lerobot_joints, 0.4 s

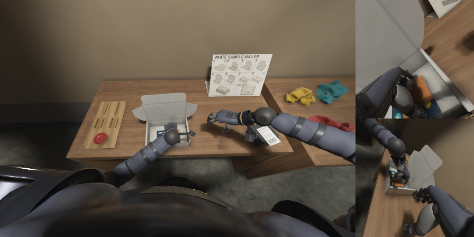R joints 63 62 -90 114 88 -31 -27, 441 -150 172, 5 13 -99, 36 92 14, 72, tips 15 3 124, 21 90 126, 4 90 126, -12 92 121, -27 93 108. L joints 5 13 -43 103 -19 -78 60, 440 77 27, 0 0 -100, -97 -23 0, 61, tips 15 5 124, 15 -98 126, 6 -44 74, -10 -41 63, -22 -40 58. Torso joints 823. Base. Head 8 57. Camera 119 10 721, 53 8 -84, 14 -99 0
{"right_j1.pos": 62.8, "right_j2.pos": 62.2, "right_j3.pos": -89.8, "right_j4.pos": 113.8, "right_j5.pos": 87.7, "right_j6.pos": -31.0, "right_j7.pos": -26.6, "right_grip.pos": 75, "right_thumb_x.pos": 15.0, "right_thumb_y.pos": 3.2, "right_thumb_z.pos": 124.2, "right_index_x.pos": 21.4, "right_index_y.pos": 90.2, "right_index_z.pos": 125.6, "right_middle_x.pos": 3.8, "right_middle_y.pos": 90.3, "right_middle_z.pos": 125.7, "right_ring_x.pos": -12.1, "right_ring_y.pos": 91.6, "right_ring_z.pos": 121.2, "right_little_x.pos": -27.3, "right_little_y.pos": 92.8, "right_little_z.pos": 107.9, "left_j1.pos": 4.9, "left_j2.pos": 12.6, "left_j3.pos": -43.3, "left_j4.pos": 102.8, "left_j5.pos": -19.1, "left_j6.pos": -77.9, "left_j7.pos": 59.8, "left_grip.pos": 63, "left_thumb_x.pos": 14.8, "left_thumb_y.pos": 4.8, "left_thumb_z.pos": 124.5, "left_index_x.pos": 14.7, "left_index_y.pos": -97.9, "left_index_z.pos": 125.5, "left_middle_x.pos": 6.4, "left_middle_y.pos": -43.7, "left_middle_z.pos": 73.5, "left_ring_x.pos": -10.3, "left_ring_y.pos": -40.7, "left_ring_z.pos": 63.3, "left_little_x.pos": -22.2, "left_little_y.pos": -40.2, "left_little_z.pos": 57.8, "t1.pos": 823.0, "forward.pos": 0.0, "left.pos": 0.0, "turn_left.pos": 0.0, "pan.pos": 8.1, "tilt.pos": 57.3}

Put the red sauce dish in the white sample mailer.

{"right_j1.pos": 62.8, "right_j2.pos": 62.2, "right_j3.pos": -89.8, "right_j4.pos": 113.9, "right_j5.pos": 87.7, "right_j6.pos": -31.0, "right_j7.pos": -26.6, "right_grip.pos": 75, "right_thumb_x.pos": 15.2, "right_thumb_y.pos": 3.3, "right_thumb_z.pos": 124.2, "right_index_x.pos": 21.4, "right_index_y.pos": 90.1, "right_index_z.pos": 125.6, "right_middle_x.pos": 3.9, "right_middle_y.pos": 89.6, "right_middle_z.pos": 125.3, "right_ring_x.pos": -12.1, "right_ring_y.pos": 91.7, "right_ring_z.pos": 121.2, "right_little_x.pos": -27.8, "right_little_y.pos": 92.2, "right_little_z.pos": 107.9, "left_j1.pos": 5.4, "left_j2.pos": 12.5, "left_j3.pos": -42.7, "left_j4.pos": 106.8, "left_j5.pos": -18.3, "left_j6.pos": -81.9, "left_j7.pos": 57.7, "left_grip.pos": 70, "left_thumb_x.pos": 14.8, "left_thumb_y.pos": 9.8, "left_thumb_z.pos": 123.5, "left_index_x.pos": 14.7, "left_index_y.pos": -102.9, "left_index_z.pos": 124.5, "left_middle_x.pos": 6.4, "left_middle_y.pos": -43.6, "left_middle_z.pos": 74.4, "left_ring_x.pos": -10.3, "left_ring_y.pos": -40.6, "left_ring_z.pos": 65.6, "left_little_x.pos": -21.5, "left_little_y.pos": -38.9, "left_little_z.pos": 59.9, "t1.pos": 823.1, "forward.pos": 0.0, "left.pos": 0.0, "turn_left.pos": 0.0, "pan.pos": 8.1, "tilt.pos": 57.3}
